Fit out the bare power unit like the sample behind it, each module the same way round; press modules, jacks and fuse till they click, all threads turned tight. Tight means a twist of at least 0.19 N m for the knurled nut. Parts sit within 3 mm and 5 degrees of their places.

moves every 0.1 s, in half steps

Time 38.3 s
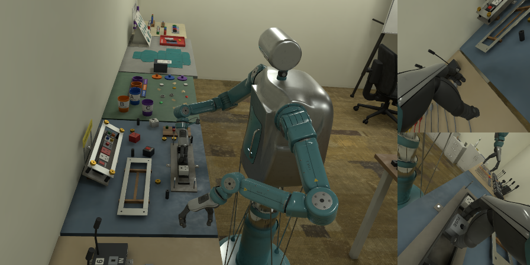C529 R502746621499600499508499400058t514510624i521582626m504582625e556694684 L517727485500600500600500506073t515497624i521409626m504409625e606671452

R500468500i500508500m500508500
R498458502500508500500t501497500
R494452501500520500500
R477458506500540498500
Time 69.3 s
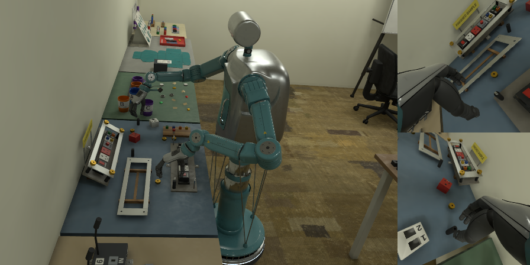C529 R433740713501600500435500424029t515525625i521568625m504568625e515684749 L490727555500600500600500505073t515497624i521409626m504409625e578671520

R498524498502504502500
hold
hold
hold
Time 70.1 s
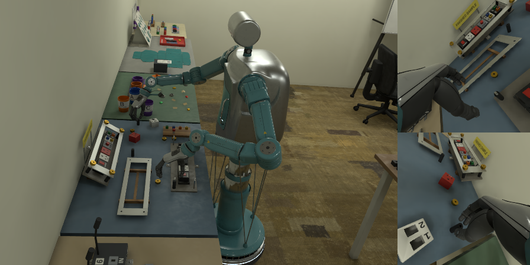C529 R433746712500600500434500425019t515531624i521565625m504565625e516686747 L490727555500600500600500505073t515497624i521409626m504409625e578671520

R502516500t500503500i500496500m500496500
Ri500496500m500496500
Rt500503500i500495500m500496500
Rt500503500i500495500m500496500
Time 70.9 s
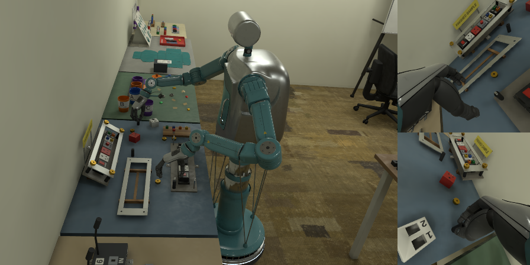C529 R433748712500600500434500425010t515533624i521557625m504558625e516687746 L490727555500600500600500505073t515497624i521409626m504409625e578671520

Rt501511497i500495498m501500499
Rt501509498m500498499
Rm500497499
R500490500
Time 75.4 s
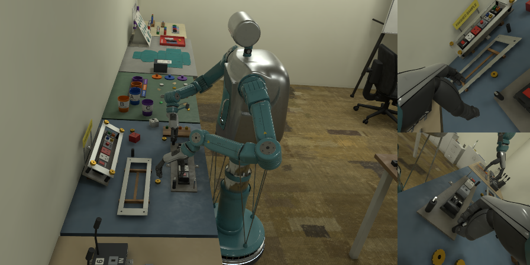C529 R489746660503600497507497400008t515535624i521557625m504558625e524696743 L490727555500600500600500505073t515497624i521409626m504409625e578671520

hold
hold
hold
Rt500505499i500497499m500498499
R500498500t501500500i500499500m500499500
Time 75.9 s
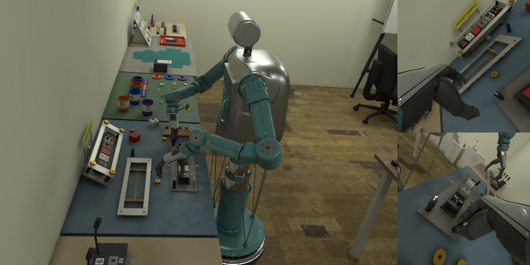C529 R489746660502600498507497400008t515535624i521557625m504558625e524697743 L490727555500600500600500505073t515497624i521409626m504409625e578671520

R500496500t500499500i500501500m500501500
R500494500t500499500i500502500m500502500
R500486500t500498500i500503500m500503500
R500474502t500498500i500503500m500503500
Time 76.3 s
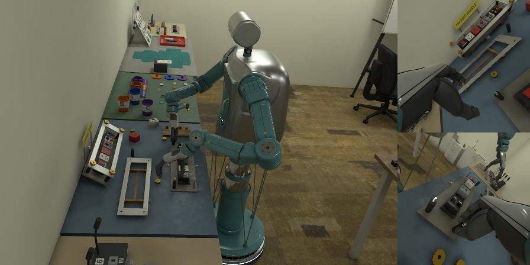C529 R489744660502600498506497400012t515533624i521559626m504560625e524696743 L490727555500600500600500505073t515497624i521409626m504409625e578671520

R500458502t500492500i500510500m500508500
R498450502t500487500i500514500m500513500
R493454508t500482500i500518500m500517500
R489466517500498500500t500481500i500518500m500518500
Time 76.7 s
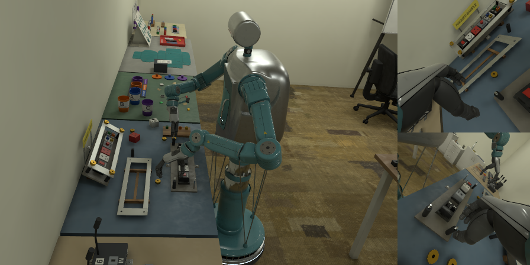C529 R488735661502600497507497400037t515521624i521573626m504573625e522694745 L490727555500600500600500505073t515497624i521409626m504409625e578671520

R477480537500494500500t500481500i500518500m500518500
R466490556500488500500t500488500
R457496569502486500500
R455500573502484502500
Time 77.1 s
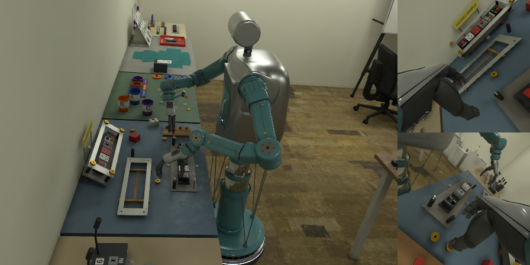C529 R482732671502600498514498401072t515503625i521590626m504590625e520689749 L490727555500600500600500505073t515497624i521409626m504409625e578671520

R453500575502484502500
R453500575500484500500
R453500575500486500500
R453502575502484502500
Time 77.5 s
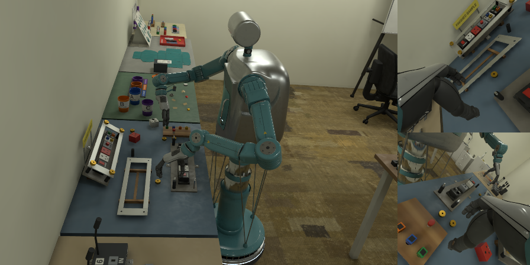C529 R472732687502600498525498403073t515503624i521591626m504591625e519684752 L490727555500600500600500505073t515497624i521409626m504409625e578671520

R453500575502484502500
R453500575502484502500
R455504571502484502500
R457508567502486500500
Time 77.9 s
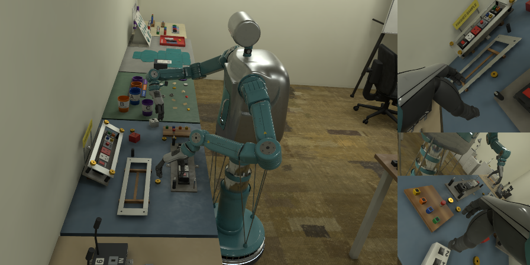C529 R463732703501600499536499407073t515503624i521591626m504591625e514681752 L490727555500600500600500505073t515497624i521409626m504409625e578671520

R464518558502488500500
R471526548502488502500
R482532531502490502500
R489532517502494502500
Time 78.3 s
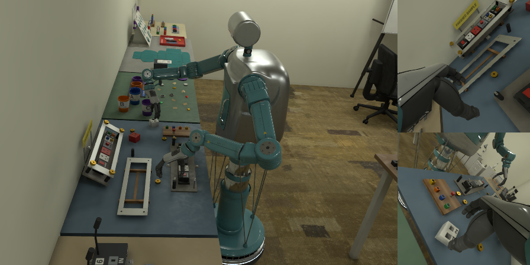C529 R456737713500600499544499410073t515503624i521591626m504591625e510679747 L490727555500600500600500505073t515497624i521409626m504409625e578671520

R496530506
R498522502
R500514500
hold
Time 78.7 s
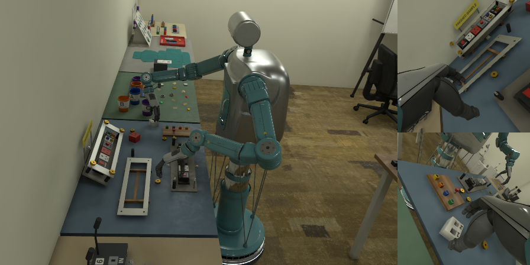C529 R456742714500600500545500410073t515503624i521591626m504591625e509680745 L490727555500600500600500505073t515497624i521409626m504409625e578671520

hold
hold
R502516500t500505500i500496500m500494500
R502530500t500511500i500490500m500489500
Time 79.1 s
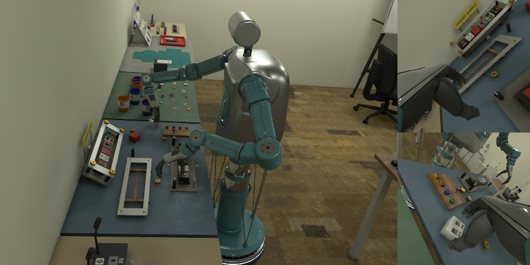C529 R456744714500600500545500411069t515505625i521589626m504588625e509680745 L490727555500600500600500505073t515497624i521409626m504409625e578671520

R502536500t500511500i500490500m500488500
R500530500t500511500i500490500m500488500
R500520500t500510500i500489500m500489500
Rt500509500i500489500m500495500
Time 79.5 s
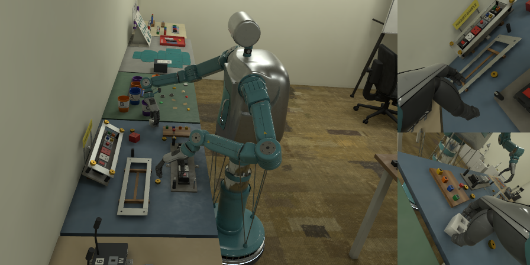C529 R456750714500600500545500410043t515517625i521575626m504574626e508682742 L490727555500600500600500505073t515497624i521409626m504409625e578671520

Rt500499500i500494500m501500500
R500500500t500504499i500496499m501497499
Rt501518496i500489497m500493498
Rt503531492i499482495m500489497
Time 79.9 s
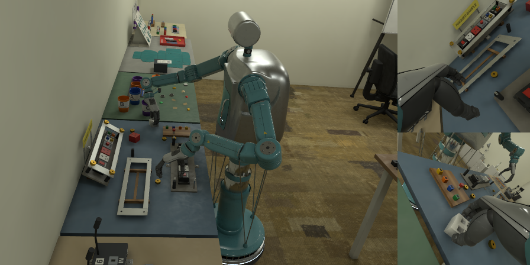C529 R456750714500600500545500410040t515518624i521573625m504573625e508682742 L490727555500600500600500505073t515497624i521409626m504409625e578671520

Rt503533491i499481495m500489497
Rt503533490i499479494m500487497
hold
hold
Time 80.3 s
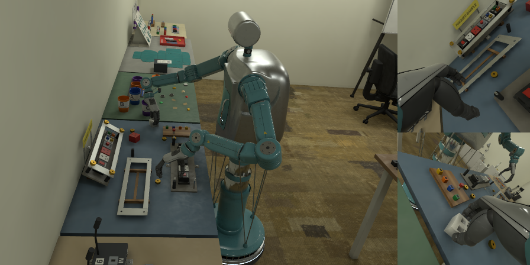C529 R456750714500600500545500410039t515519624i521572625m503573626e508682742 L490727555500600500600500505073t515497624i521409626m504409625e578671520

Rm501487496
hold
hold
R500482500502498498500
R502458498502494498500
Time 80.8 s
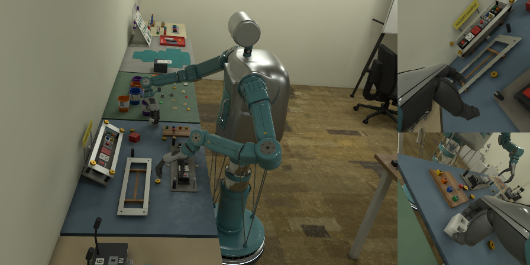C529 R456747714500600501546501411039t515519624i521572625m504573626e508681742 L490727555500600500600500505073t515497624i521409626m504409625e578671520

R507428486500482500500t502531491e498476522
R516412471498470500500e495472520
R534420440500462500500
R552444411500460500500t502530491i500480494m500488496
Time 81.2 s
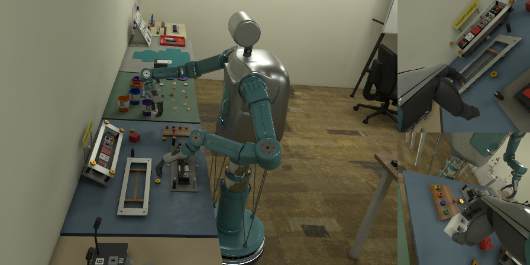C529 R461731705499600501564501423039t515519624i521572625m504573626e508677746 L490727555500600500600500505073t515497624i521409626m504409625e578671520

R562470394500458500500t502529492i500481495
R564490388498458498500
R566500386498458498500i499481495
R566500384498458498500
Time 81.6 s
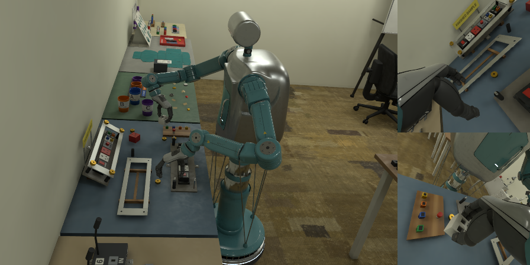C529 R474729682500600500584500446039t515518624i522572625m504573625e506681738 L490727555500600500600500505073t515497624i521409626m504409625e578671520

R566500384500458500500e479512426
R566500384500458500500e473496424
R564500386498458500500e474492414
R564500386498458498500e476488406
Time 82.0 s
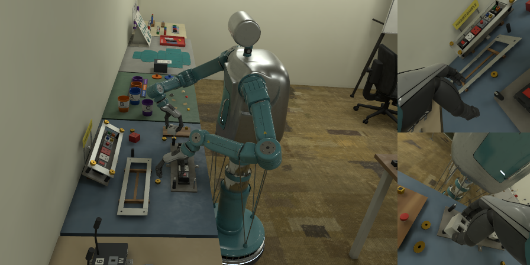C529 R488729657500600500597500474039t515518624i521572625m504573625e500682722 L490727555500600500600500505073t515497624i521409626m504409625e578671520

R564502388498458498500e475474400
R562508394500462500500e483474397
R550520413500466500500e501490406
R539534437498472500500e509498422
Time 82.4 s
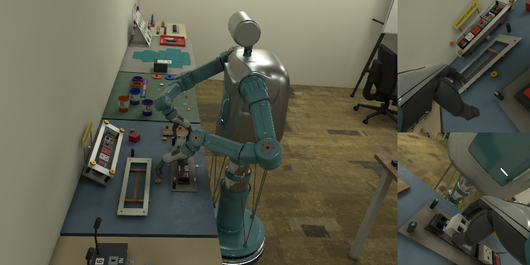C529 R500732637500600500600500501039t515518624i521572625m504573625e497678700 L490727554500600500600500505073t515497624i521409626m504409625e578671520

R520538465498482500500e507496452
R507534486e504498478
R500522498
hold
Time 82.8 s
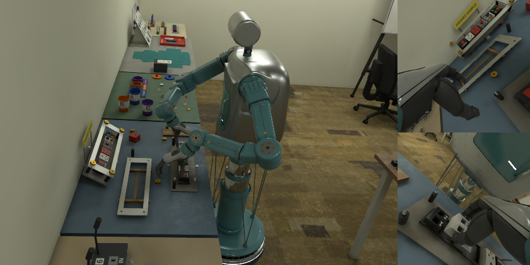C529 R501738634500600500600500506039t515518624i521572625m504573625e498678694 L490727555500600500600500505073t515497624i521409626m504409625e578671520

hold
hold
R500512502498498500500
R502526502498498498500
R502530502
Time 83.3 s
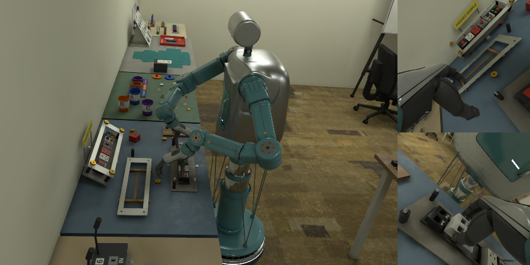C529 R501740634501600499600499507039t515518624i521572625m504573625e499679694 L490727555500600500600500505073t515497624i521409626m504409625e578671520

R502526500
R500518500
R500512498
R500508500
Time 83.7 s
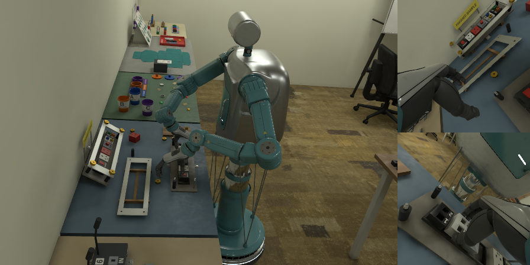C529 R502745634501600499600499507039t515518624i521572625m504573625e500680692 L490727555500600500600500505073t515497624i521409626m504409625e578671520

R500508500
hold
Rt502531491m501488496
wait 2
R500504502t504543483i499472490m500483494
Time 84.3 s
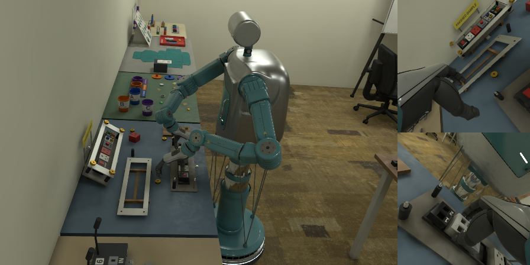C529 R502745634501600499600499507039t515518624i521572625m505572625e501681692 L490727555500600500600500505073t515497624i521409626m504409625e578671520

R500508502t505547480i499470489m500482493
R500512502i498469489
R500514502
R500516504
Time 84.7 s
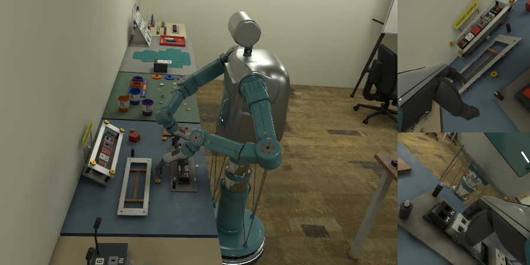C529 R501747634501600499600499507038t514519624i519572625m504572625e501681692 L490727555500600500600500505073t515497624i521409626m504409625e578671520

R500516502
R500518502502500500500
R500522504
R498526504
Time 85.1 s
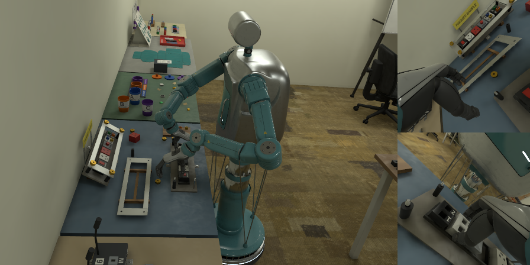C529 R501747634501600499600499508038t514519624i517572625m503572625e501681691 L490727555500600500600500505073t515497624i521409626m504409625e578671520

R498528504
R498524504502502502500
R498528504
R498530504
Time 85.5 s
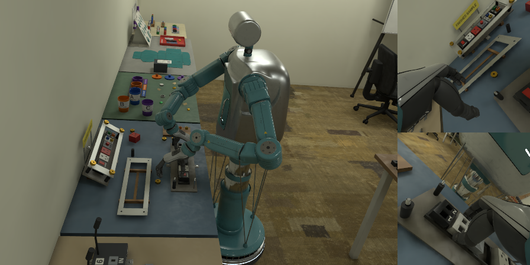C529 R501748634500600499600500508038t514519624i517572625m503572624e502682691 L491727555500600500600500505073t515497624i521409626m504409625e578671520

hold
R498500500500500500500
hold
hold
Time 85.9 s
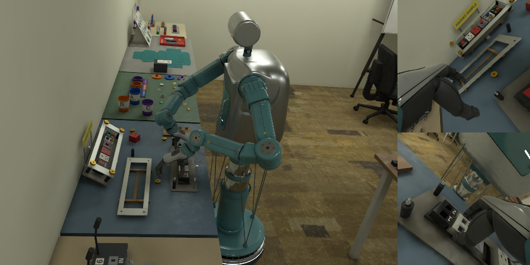C529 R501748634501600499600500508038t514519624i517572625m503572625e501682692 L490727555500600500600500505073t515497624i521409626m504409625e578672520

hold
hold
hold
R500504500502500500500t503530492i502480495m501489497
R500502500t500505500i501496500m500498500
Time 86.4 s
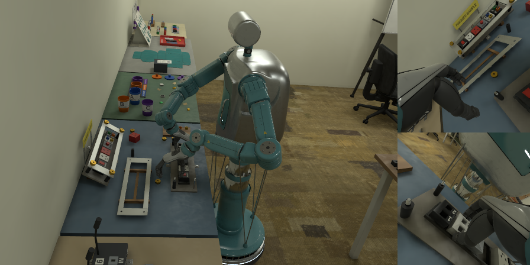C529 R501748634500600499600500508038t514519624i518572625m503572625e502682691 L490727555500600500600500505073t515497624i521409626m504409625e578671520

Rt500499500i500501500m500501500
Rt500499500i499502500m500502500
Rt500499500i499502500m500502500
R498500500t500499500i499502500m500502500
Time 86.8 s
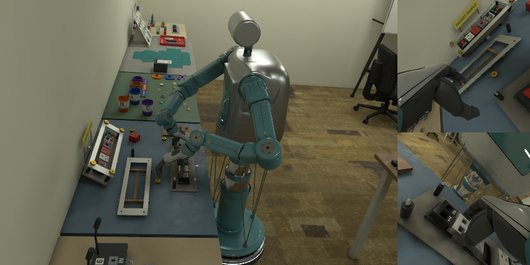C529 R501748635500600500600500508044t514516624i517575625m503575625e502682691 L490727555500600500600500505073t515497624i521409626m504409625e578671520

R500492498t500493500i500507500m500507500
R500484498t501492500i502510500m501510500
R500476500t501494500i503508500m501508500
R500468500t501498500i503503500m501503500
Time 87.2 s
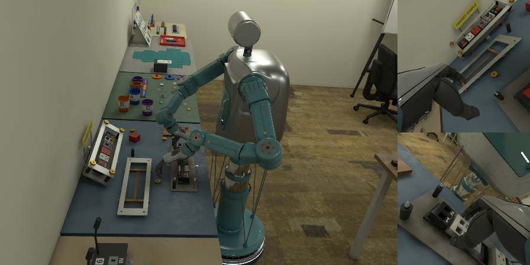C529 R501745634500600500600500508059t515509624i519584626m504583625e501681692 L490727555500600500600500505073t515497624i521409626m504409625e578671520

R500456500t500501500
R500446502t500501500i501499500e481472513
R500450500e477464510
R500464500e483470507
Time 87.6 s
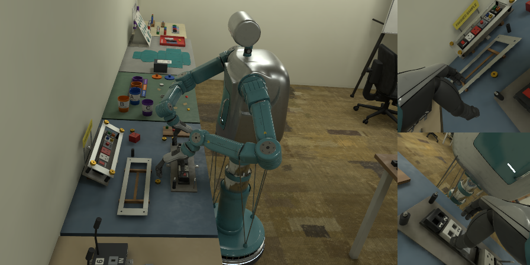C529 R501735634500600500600500508059t515510624i521584626m504584625e497676694 L490727555500600500600500505073t515497624i521409626m504409625e578671520

R500482500
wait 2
R500500500
hold
B498503500
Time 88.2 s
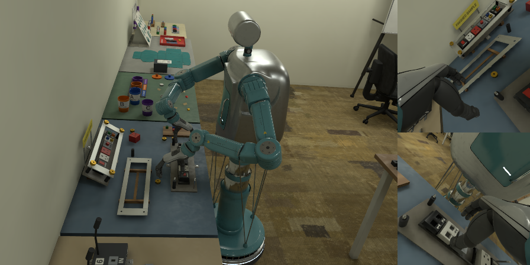C529 R501733634500600500600500508059t515510624i521584626m504584625e496674695 L490727555500600500600500505073t515497624i521409626m504409625e578671520

B491512500
B482524501
B474535502
B469542502
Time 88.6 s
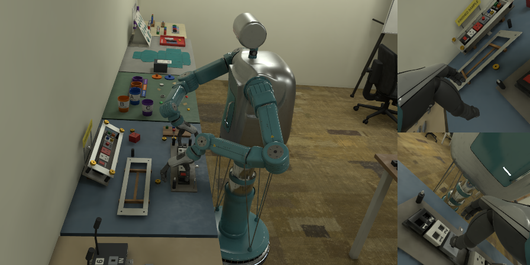C529 R509733626501600500600499508059t515510624i521584626m504584625e504674686 L498727546500600500600500505073t515497624i521409626m504409625e586671511

B467544501
B469541501
B474535501
R498500502 B482525501
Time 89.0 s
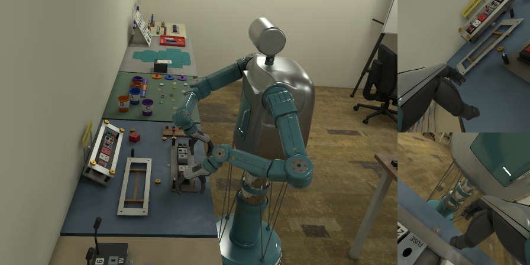C529 R524733608500600500600500509059t515510624i521584626m504584625e518674668 L513727528500600500600500506073t515497624i521409626m504409625e601671494

B491512501
hold
hold
hold
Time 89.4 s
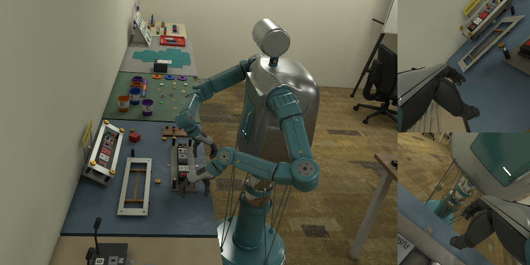C529 R526733605500600500600500509059t515510624i521584626m504584625e521674665 L515727525500600500600500506073t515497624i521409626m504409625e604671491

hold
hold
hold
hold
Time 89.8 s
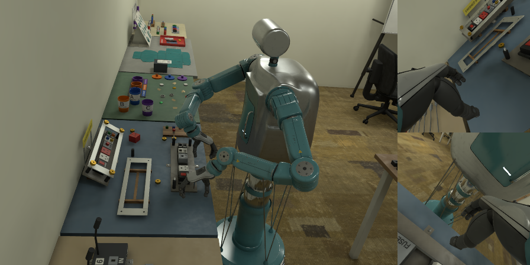C529 R526733605500600500600500509059t515510624i521584626m504584625e520674665 L515727525500600500600500506073t515497624i521409626m504409625e604671491

Rt500499500i500502500m500498500
Rt500494501i498508501m500485493
Rt500486500i496516500m501468477
Rt500481499i495518498m502465460
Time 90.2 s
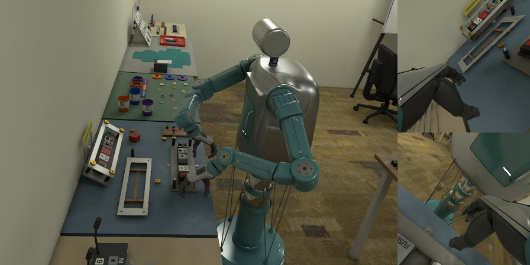C529 R526733605500600500600500509061t515504625i519592626m504567617e520674665 L516727525500600500600500506073t515497624i521409626m504409625e604671491

Rt500484498i496513497m502476459
Ri498507498m501491476
Rm500497491
Rm500500495
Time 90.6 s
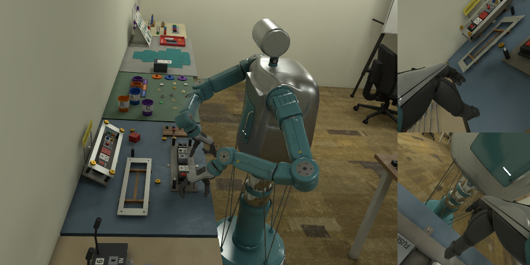C529 R526733605500600500600500509071t515488623i515606624m506544579e520674665 L516727525500600500600500506073t515497624i521409626m504409625e604671491

hold
hold
R498500502500502500500t500503501i500497501
R493498515500512500500t500510502i500489502
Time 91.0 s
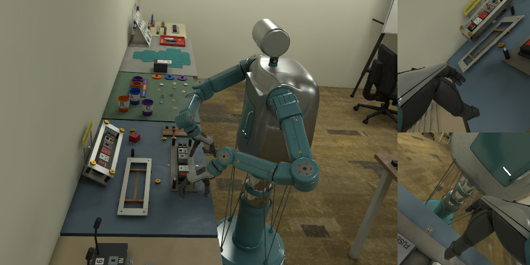C529 R526733605500600500600500508071t515488623i515605624m506544575e520674665 L516727525500600500600500506073t515497624i521409626m504409625e604671491

R485496533500526500500t501516501i500484501
R476498554500544500500i500486501
R466500570500558500500t500509500i500489500
R462500579500568500500t500509500i500488500
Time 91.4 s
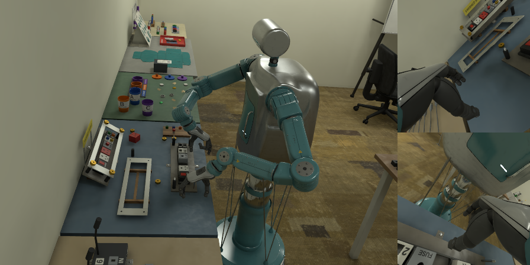C529 R521732615500600500598500479047t516504625i515588626m506544575e520676682 L516727525500600500600500506073t515497624i521409626m504409625e604671491

R461500583500572500500t500513500i500489500
R461500585500572500500t500511500i500489500e528496625
R459500585500572498500t500510500i500488500e535490617
R459500585500572498500t500509500i500489500e544488610
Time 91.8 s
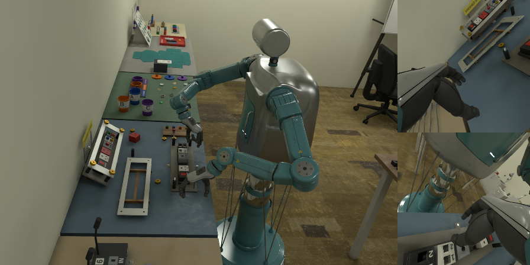C529 R513732633500600500574500433027t515517625i515574626m506544575e525675708 L516727525500600500600500506073t515497624i521409626m504409625e604671491

R459502585500572500500t500509500i500494500e552488602
R459500585500572500500t500503499i500495499e557484595
R461500585500572500500t501518495i502480494m500500498e560480585
R461502585500572500500t500503500i500499500m500499500e558476577
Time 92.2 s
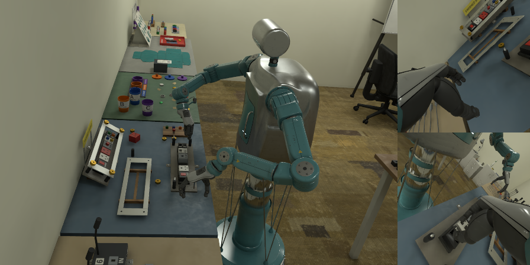C529 R505732651500600500530500405012t516526624i516563624m506544574e537672728 L516727525500600500600500506073t515497624i521409626m504409625e604671491

R459500585500572500500t501512497i502490497m500500499
R459502585500572500500t499495502i499510503m500500501
R459500583500572500500
R461502585500572500500
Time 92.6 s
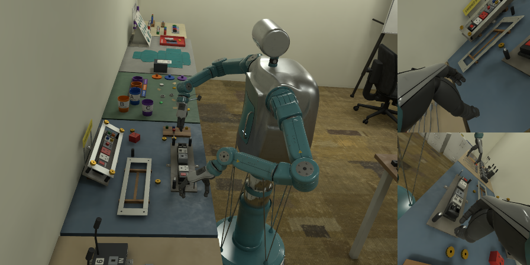C529 R496732669500600500478500402008t515530624i516563625m506544574e549666740 L516727525500600500600500506073t515497624i521409626m504409625e604671491

R461504585500572500500
R462510581502570500500
R464520573502566500500
R474532556500558500500
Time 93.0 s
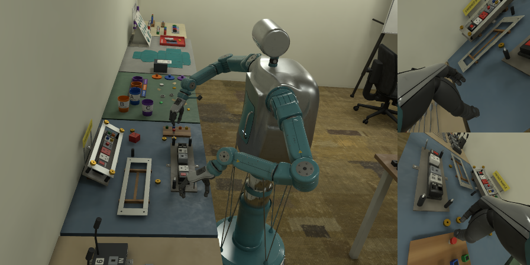C529 R489734686500600500433500425012t515527624i516566626m506544574e557663746 L516727525500600500600500506073t515497624i521409626m504409625e604671491

R483540537500548502500
R493542517500532500500
R498534506500516500500
R498520500
